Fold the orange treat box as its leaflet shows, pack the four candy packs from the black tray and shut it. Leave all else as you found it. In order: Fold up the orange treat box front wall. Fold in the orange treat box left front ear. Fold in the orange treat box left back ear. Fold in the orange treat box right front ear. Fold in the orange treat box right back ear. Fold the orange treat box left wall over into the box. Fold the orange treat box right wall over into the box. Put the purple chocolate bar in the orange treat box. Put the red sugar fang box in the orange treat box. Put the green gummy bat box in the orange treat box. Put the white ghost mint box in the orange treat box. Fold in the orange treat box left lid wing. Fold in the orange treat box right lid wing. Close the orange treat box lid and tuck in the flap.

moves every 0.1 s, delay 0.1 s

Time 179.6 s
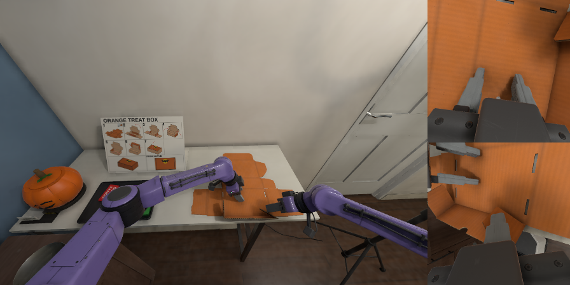C539 R555650323442578524581551529000e634580246 L532660345543590500499500400045e437600302

R486511490500499502500
R490510491
R494507495
hold
hold
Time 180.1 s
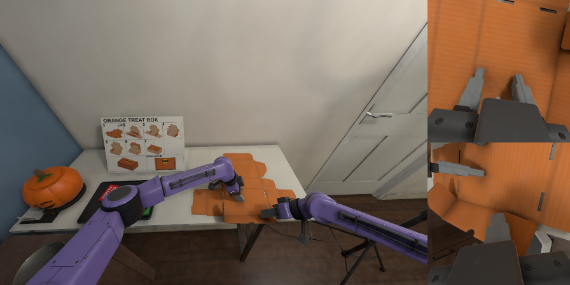C539 R550653320440576524579553530000e634581247 L532660345543590500499500400045e437600302

hold
hold
R506487516498501498500
R513474531496502495500
R523466547492504489500
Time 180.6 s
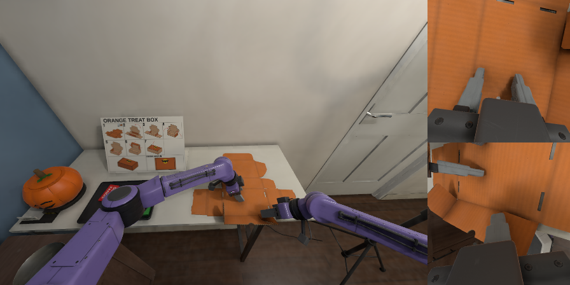C539 R551652321441577523580553529000e634581248 L532660345543590500499500400045e437600302

R531469554488506483500
R538480558484508478500
R542492560482509475540
R542508560482510474540e472487568
R538522559482509474540e463491572
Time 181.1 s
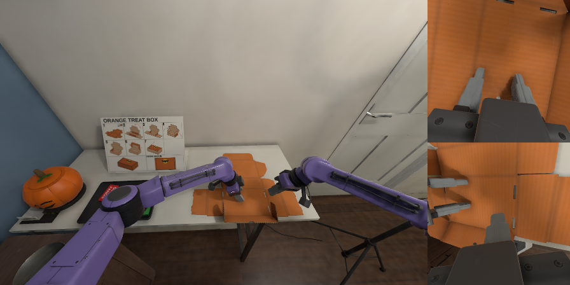C539 R563643340462591513592537514013e631577263 L532660345543590500499500400045e437600302

R533535556483509475522e456496571
R527543551485508477500e452502566
R518542537490506483500e460508550
R510536522
R503528510
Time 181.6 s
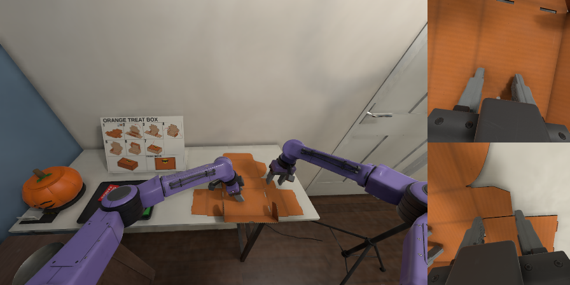C539 R574655358489599496599511500050e616575287 L532659344543590500499500400045e437600302

R500520504
R497512503500500499500
R494507502
R493504502
R494502501
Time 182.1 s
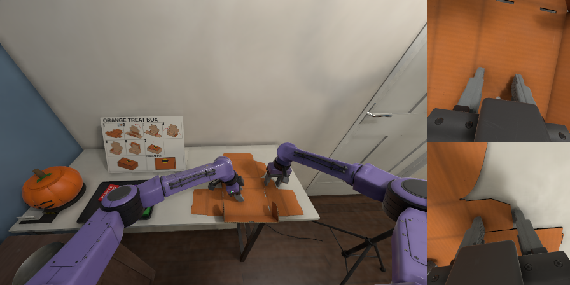C539 R573660360492600496600508499050e612577292 L532659344543590500499500400045e437600302

R495502501
hold
hold
R496502502
R495502502
hold
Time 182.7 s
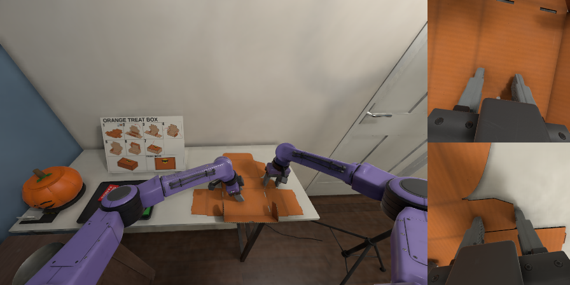C539 R572660360493600496600507499050e611577292 L532659345543590500499500400045e437600302

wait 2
R495500502
R495499502
R495495501
R494490501
R492486501
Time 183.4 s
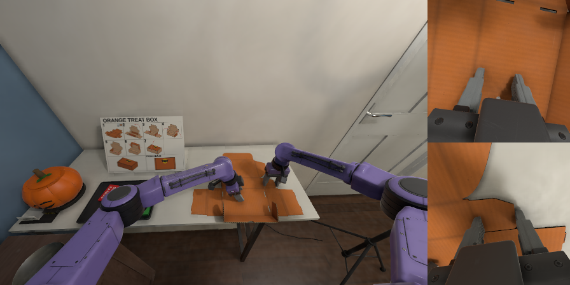C539 R572660360494600496600506499051e610576293 L532659345543590500499500400045e437600302

R490482502
R486480502
R484480502
R493489502500500504500
R505500501500499507500e510507491
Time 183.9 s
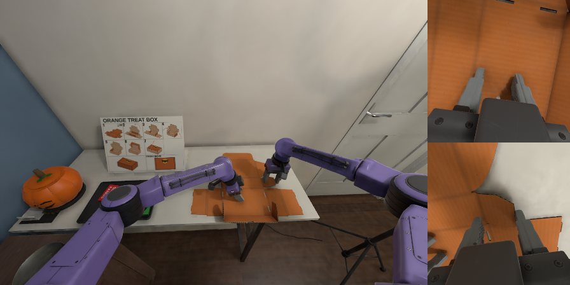C539 R570653360494600496600506499051e610573292 L532659345543590500499500400045e437600302

R513514501500499510500
R515521501500500511500
R511523501
R505520502500500505500
R498514502500500503500
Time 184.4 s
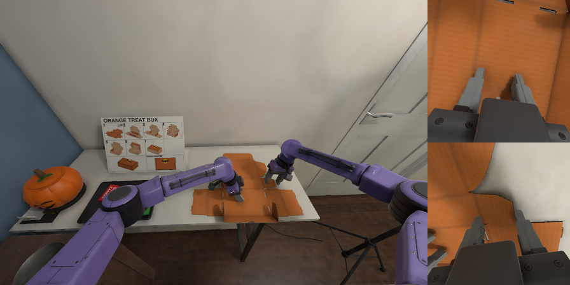C539 R573656360484599496599516499050e614577289 L532660344543590500499500400045e437600302

R493507502500500503500
R492499502500500505500
R493493502500500508500
R493487502500500511500
R491484501500500514500
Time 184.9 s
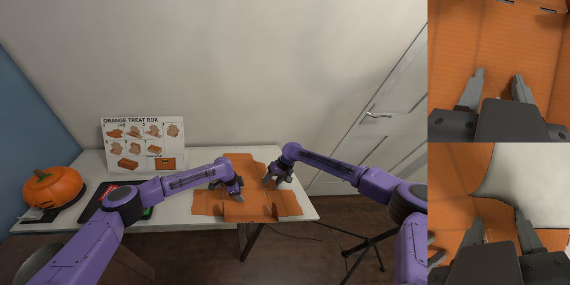C539 R572658360479598496598521499050e614578289 L532660345543590500499500400045e437600302

R488482501499500514500
R484481501499500513500
R482483502
R480484502500500505490
R479488502
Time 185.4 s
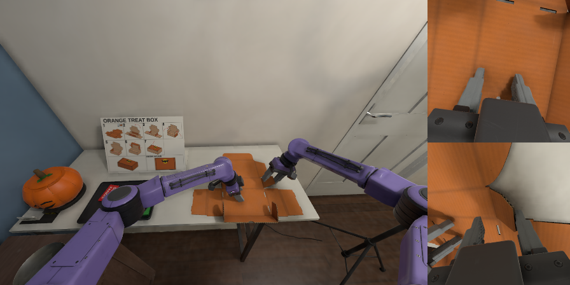C539 R567652360464593496593536499050e616578287 L532660345543590500499500400045e437600302

R478492502500500501490e496499505
R475497502e494501507
R473502502
R472507502
R472512502
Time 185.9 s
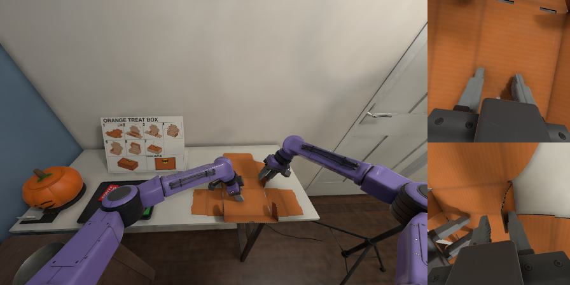C539 R559648360463593496593537499030e614577289 L532659345543590500499500400045e437600302

R476517502
R480519502
R485519502
R489518502
R493515502
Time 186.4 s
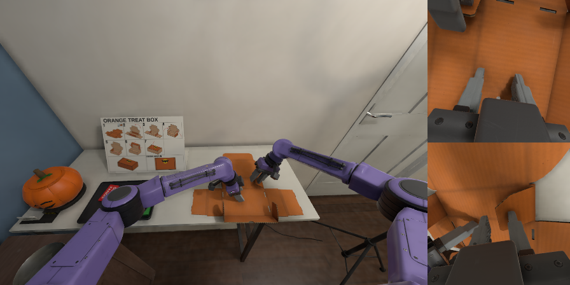C539 R550653360462593496593538499030e610578293 L532660345543590500499500400045e437600302

R496512502
hold
hold
hold
hold
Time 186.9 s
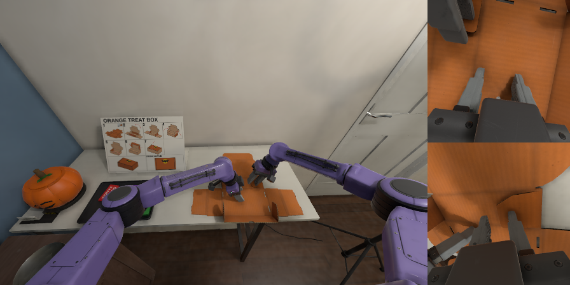C539 R548657360462593496593538499030e609580294 L532660345543590500499500400045e437600302

hold
hold
R500503502
R500503503
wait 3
R507495504500500496500
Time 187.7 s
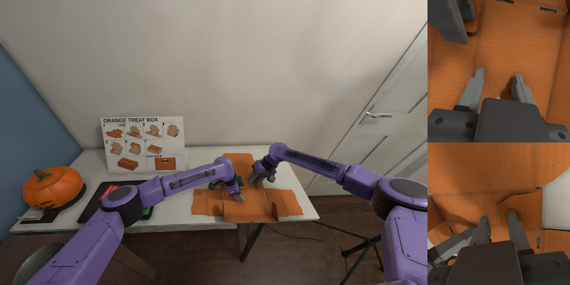C539 R548657360462593496593538499030e609580295 L532660345543590500499500400045e437600302

R513488504499500492500
R519486503494499486500e491489508
R522488502488498481500
R524492502484497478500
R526495503483497477500
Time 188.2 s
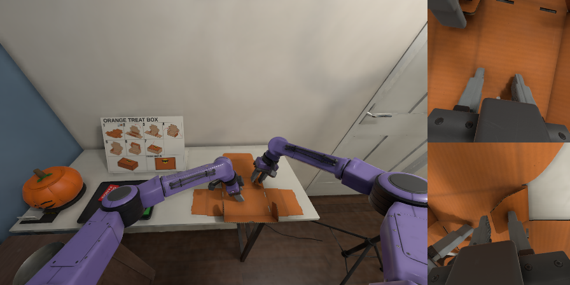C539 R553653361476596489597524498030e607577296 L532659345543590500499500400045e437600302

R527498503484497480500
R527500503487498484470
R521502503491499489500
hold
hold
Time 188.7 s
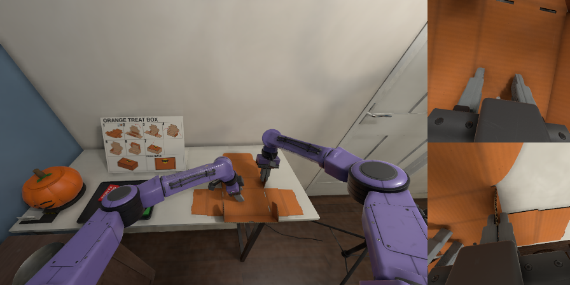C539 R562652361498596472600502499006e596574303 L532659345543590500499500400045e437600302

R503502502500500499500
R502502501505500499500
R502500499512500500500
R501498496519500500500e538489475
R501497492525500500500e545490469
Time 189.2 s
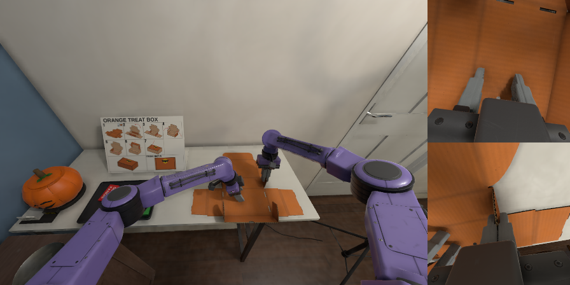C539 R563652361500597477600500499006e597573302 L532659344543590500499500400045e437600302

R501496489529500500500
R500496488532500500500
R499497486534500500500
R498498485535499500500
R498499485535499501500e535511457
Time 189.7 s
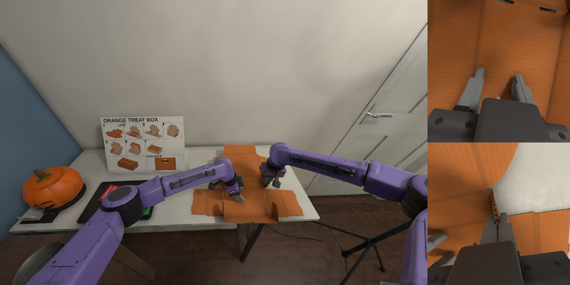C539 R564650357501598518600499498006e614570289 L532660344543590499498500400045e437600302

R498500485533499501500e530515460
R498502486530499501500e524517465
R498503488526500501500e518515472 L499509500500499502500
R498503490521500500500e513515479 L494496495500498506500
R498503493516500500500e509513485 L489479488501498511500
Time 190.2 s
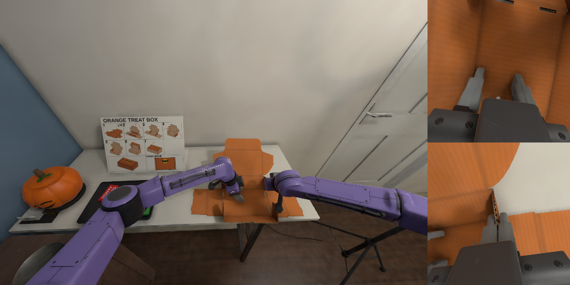C539 R564650352501582557600500499006e625574274 L532659344543590499497500400045e437600302

R498505495510500500500e505509492 L485462482502498515500
R499507496e502505498 L482448480502499516540
R499508497 L477446480502499519540
L469451482502499521531e496454506
L456465488503499524500e493457504
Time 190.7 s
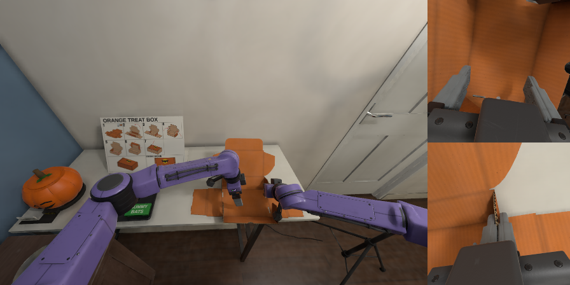C539 R563650350501574567600500499006e627577270 L526645337525597502499502400085e435589305

L447480494503499524500e488467501
L455491499502499519500
hold
L487499501
hold
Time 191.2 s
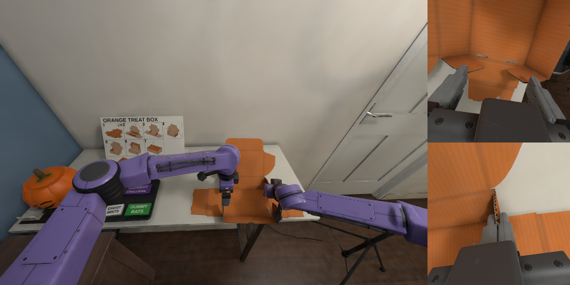C539 R563650350501574567600500499006e627577270 L512638335502600505499505400094e432577305

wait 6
L501500501
hold
hold
L499507497499501500500
L498513495499502500500
L498517498
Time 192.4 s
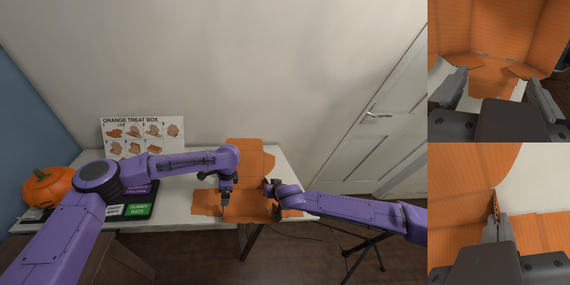C539 R563650350501574567600500499006e627577270 L511638335500600505499505400094e432576305

L499516504501501500500
L500512510
L500507512503500500500
L500507514
L500508514504500501500
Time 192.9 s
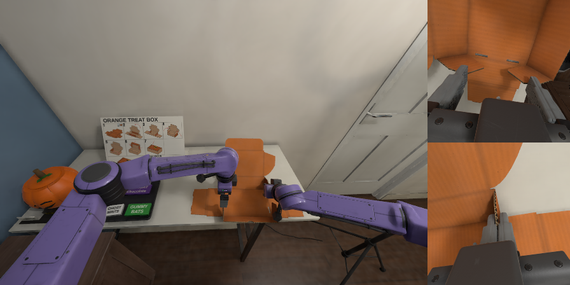C539 R563650350501574567600500499006e627577271 L510642336501600505498505400094e432578305

L501509514501500500500e504510500
L501511512498500500500e506511500
L501513509497500500500
L500513505
L500512501501500501500
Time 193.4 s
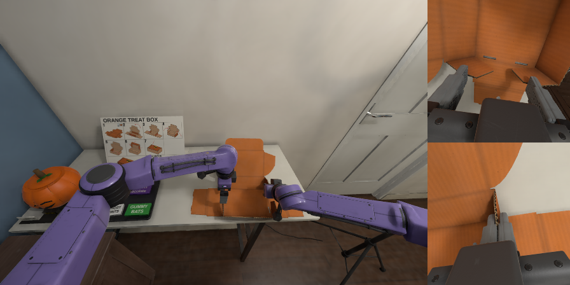C539 R563650350501574567600500499006e627577271 L510644340500600504498504400093e434580305

R501507500498500500539 L500513499502500500494
L500513498
R501507500497500500500 L500514496502500500485
R500506496491500500500 L500515494
R500509489483500501500 L499515493500500501487
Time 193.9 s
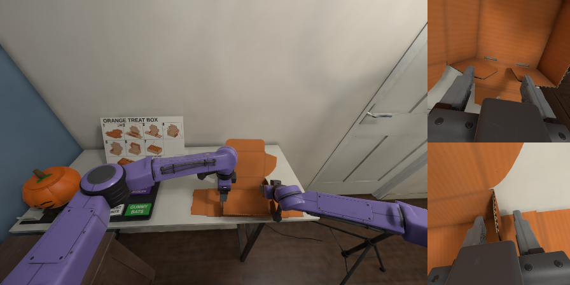C539 R563652350501575566600500499045e627578271 L510644340500600507498507400073e433581305

R500513483476501501500 L499516492
R500514481472501501500 L499516494497500500487
R499514479471501501500 L499516493
R499513479471500501500 L499514495496500500487
R498513478470500501500 L499514495
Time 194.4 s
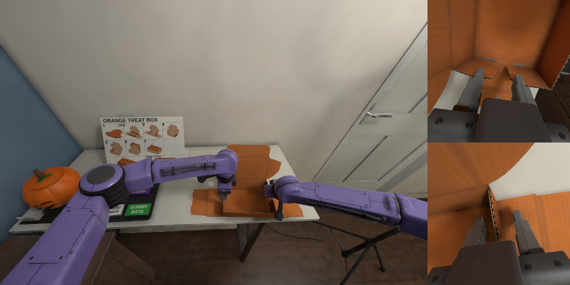C539 R563656344500590543600501498045e625575274 L510646339500600508498508400046e432581305

R498513479472500501500 L499511497498500500493
R499514484478500500500
R499514491e493502511
R500511496
hold
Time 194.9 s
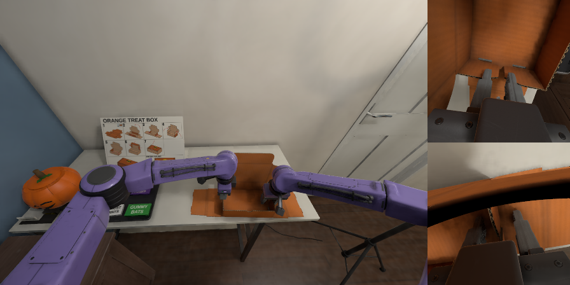C539 R563660337500599513600500498045e621573280 L510647338500600506498506400024e432582305

hold
R500509498
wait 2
R500509498499500500460
R500509498499500500460
R500509499500500500466 L500508499
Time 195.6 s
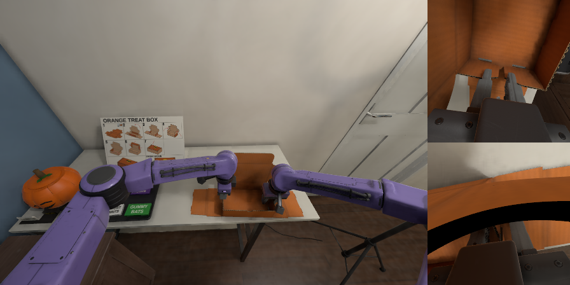C539 R563660337500599511600500498021e621573281 L510647338501600507498507400023e432582306

R500510500
hold
hold
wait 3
L500495497
L498484495500498500500e494489500
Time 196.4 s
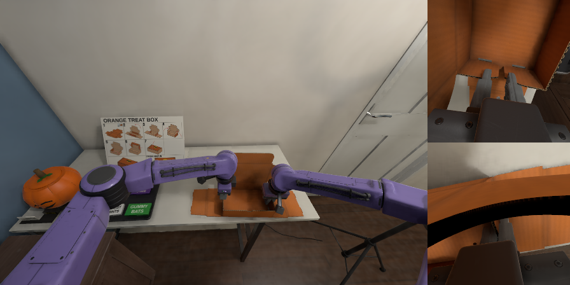C539 R563660337500599511600500498006e621573281 L510647338501600506498506400024e433582306

L488482497504486495500e475489497
L476486502510471489500e457491493
Re500504501 L466495507514459484500e442495488
L460501509516452481475e440498483
L458502509517450480500e442498479
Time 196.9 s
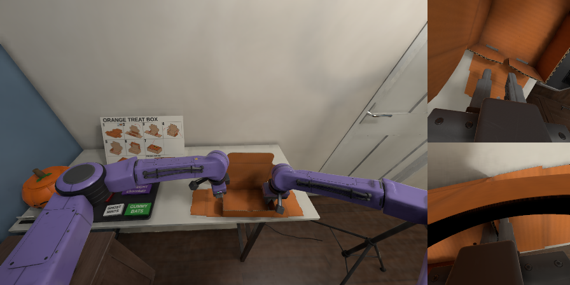C539 R562660337500599511600500498006e621573281 L503642338507598517526515405025e423578304

L457504509517450480500e448502478
L458503509517450480500e455505478
L459505509517450480500e461508479
L459509509517451481500e468512481
L457516508516452481500e474517482
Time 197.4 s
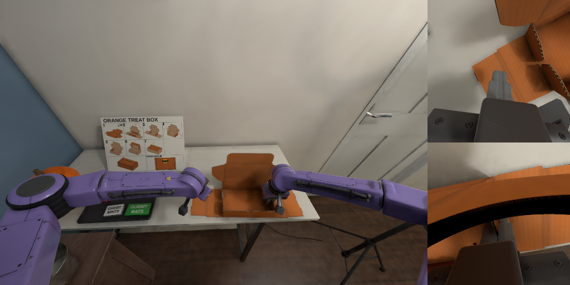C539 R563660337500599511600500498006e621573281 L487644341511588546582518446000e403580296

L455529507515457483500e478525482
L456540506513462485500
L468541504509474490500
L482534503
L494522502
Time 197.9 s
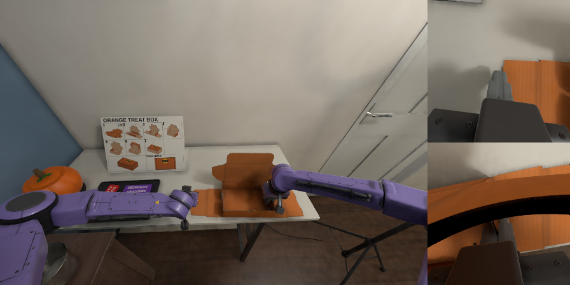C539 R563660337500599511600500498006e621573281 L472654342500577563600505495000e394587290

L501514501
L505508501
L507505501
L508503501
L507501501
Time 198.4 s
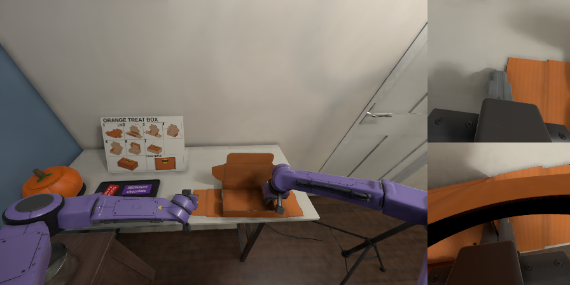C539 R562660337500599511600500498006e621573281 L472659342499577564600504498000e395590290

L505501501
hold
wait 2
L504499502
L505498502
L506495502
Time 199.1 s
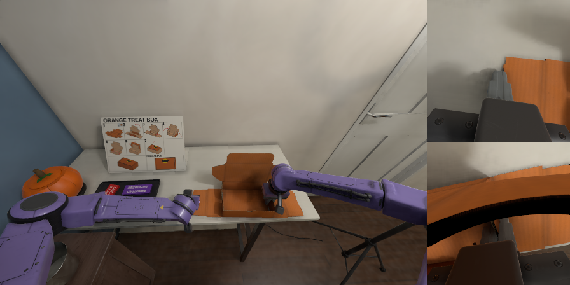C539 R563660337500599511600500498006e621573281 L473659342498577564600504498000e397591291

L506492501500500499500
L507488501
L508485501
L510482501
L511481501
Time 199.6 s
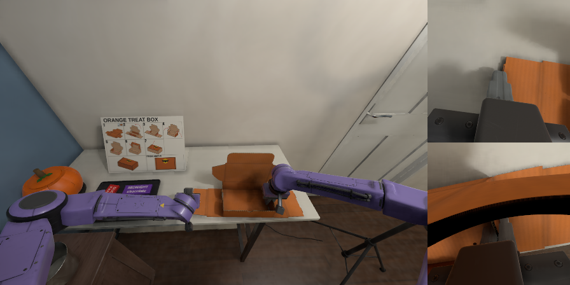C539 R563660337500599511600500498006e622573281 L474656343497577564600505499000e398589292

L504487501500501497500e495496497
L496497501500501495500e487501490
L490510501500501493500e481507484
L488520501500501491500
L491523501
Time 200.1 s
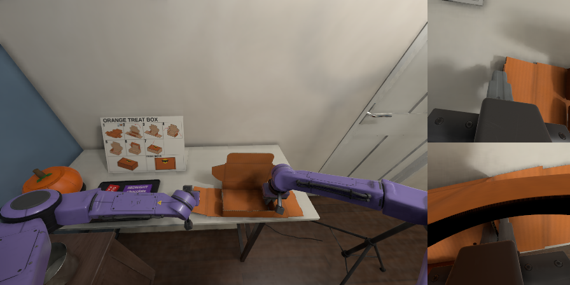C539 R562660337500599511600500498006e621573281 L474652343499577564600502498000e395588290

L496522501
L501515501499500498500
L505509502
L508503502
L508501501
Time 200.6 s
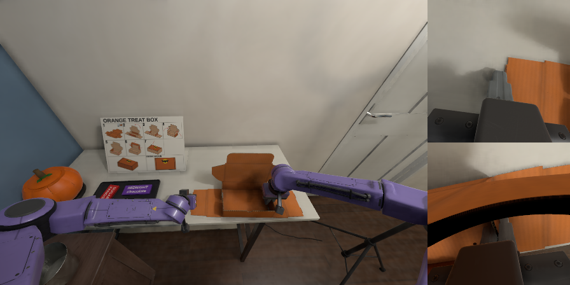C539 R562660337500599511600500498006e621573281 L472659342505576564600495498000e392591287

L506498501500500497500
L505495501500500494500
L507491501500500489500
L508487501500500486500
L511483501499501484500
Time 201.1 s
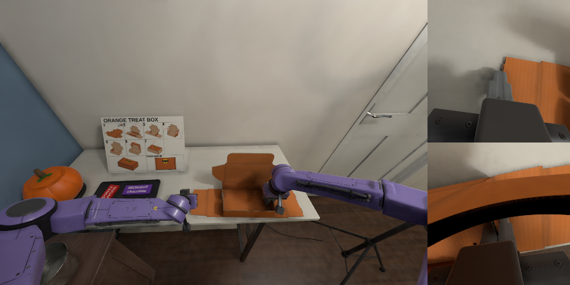C539 R563660337500599511600500498006e621573281 L474658343508576564600491499000e392591287

L512481502499500484500
L516480501499500484500
L520480501500500485500
L522483501500500489500
L522486501500500492518
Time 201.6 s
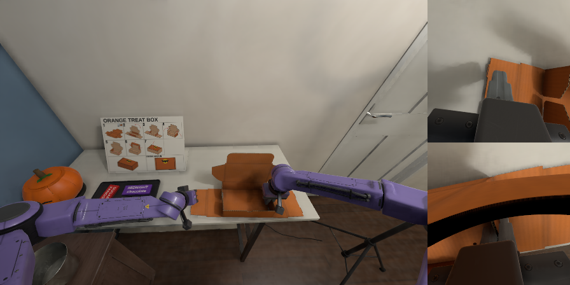C539 R563660337500599511600500498006e621573281 L478651342523574564596471499000e388589284

L521489501500500494500e507504506
L521490501500500494527
L521491502500500493500
L522492502499500492519
L525495501499500491500
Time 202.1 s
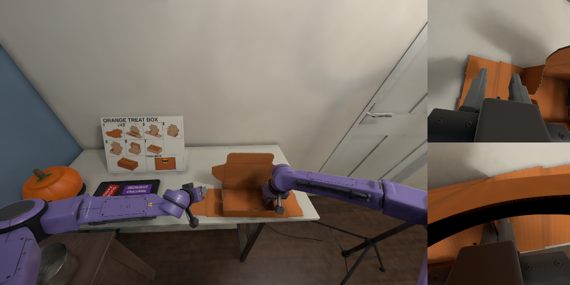C539 R562660337500599511600500498006e621573281 L486646342530571564592462499037e391590286

L527498501500501492515
L531501500500501492500
L532502501500500493500
L532501501500500494500
L530500501500500495492
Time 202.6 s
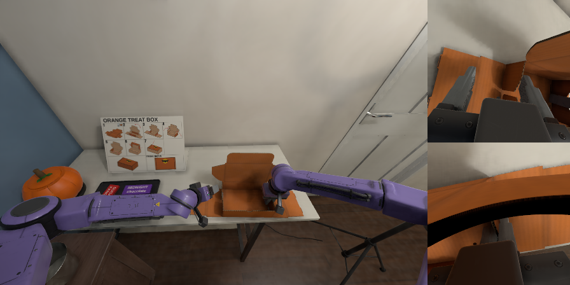C539 R562660337500599511600500498006e621573281 L497645342538567564588452498070e395592289

L529499501500500498500
L529499500500500502490
L528500501500500506500
L526503501500500509496e533502517
L519509501500500512500
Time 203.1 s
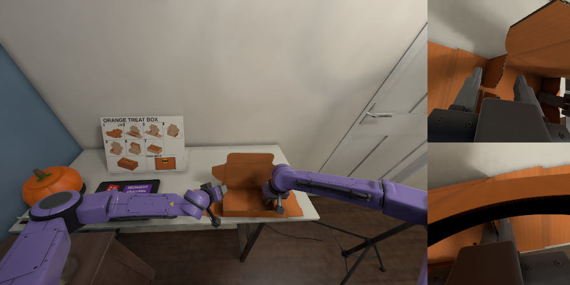C539 R562660337500599511600500498006e621573281 L508644342539567564587451498052e404594295

L513514501500500513500
L506517501500500513500
L503517501500500512500
L501518501500500514500
L500518501500500516494
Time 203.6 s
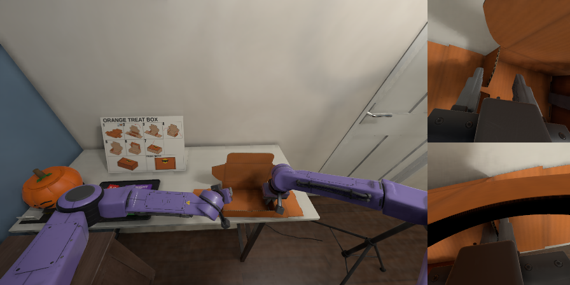C539 R562660337500599511600500498006e621573281 L512648342528572564594465498048e415595300

L499518501500500520500
L498516502500500522494e531498508
L497512502500500522500e531498507
L497508502500500519491e525498505
L496503501500500513500e515498503
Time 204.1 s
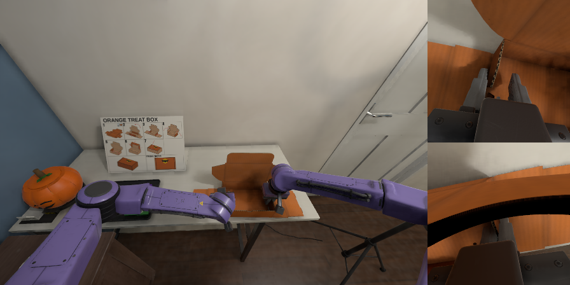C539 R562660337500599511600500498006e621573281 L512654342510576564599488498036e425594302

L495500501500500508491
L495498501
L496498502500500501482
L497498502
L499498502
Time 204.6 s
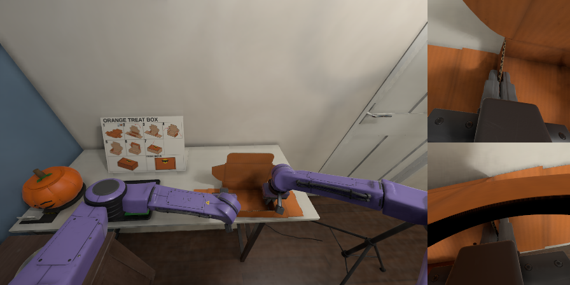C539 R562660337500599511600500498006e621573281 L510655342501576564600500498006e428593303

L499497502
L499496502
hold
hold
L500498501
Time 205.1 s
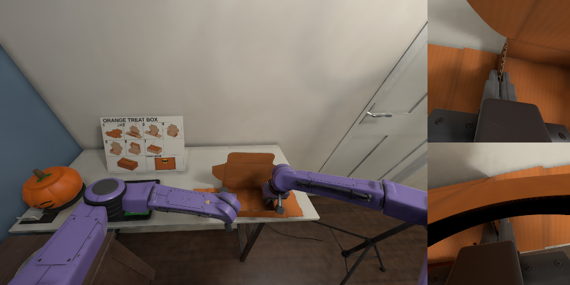C539 R562660337499599511600501498006e621573280 L510654342500576564600501499006e428593303

hold
hold
L500499501499501499524
L500496501
L500477501
L498456502e490480502
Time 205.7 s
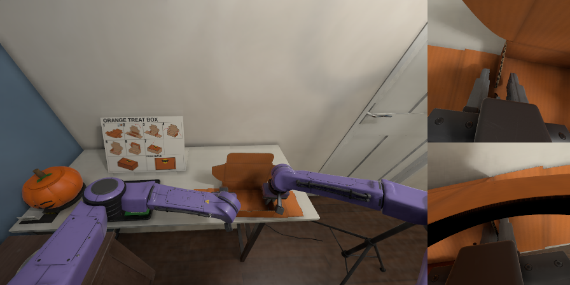C539 R562660337500599511600500498006e621573281 L510653342501577564600501499030e428593303

L483447502500500500500e478474500
Re499501501 L464455503500500501500e462477494
L444476503500500502500e445486486
L431496504500500503470e436494478
L427517503e437504472
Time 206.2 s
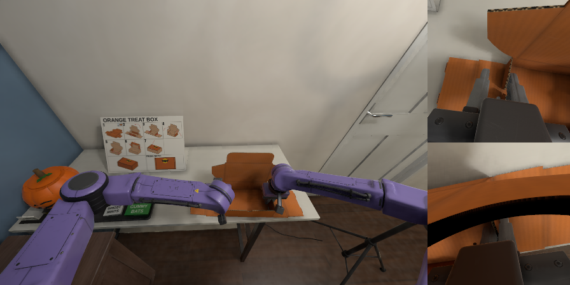C539 R562660337500599511600500498006e621573281 L504638342501577564600500498030e418585303

L429534503e441510468
L437548502e451516468
L445555502500500502500e461520470
L462550501
L479538501
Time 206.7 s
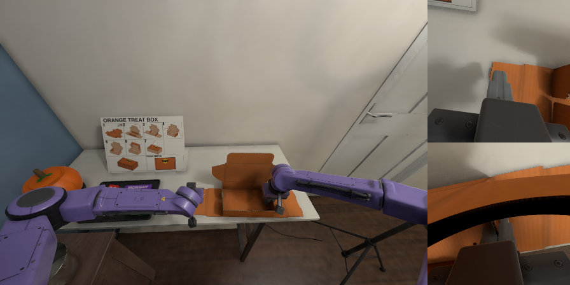C539 R562660337500599511600500498006e621573281 L477649343499576564600503498000e397588292

L494524501
L501514501
L506508501
L507504501
L508502501
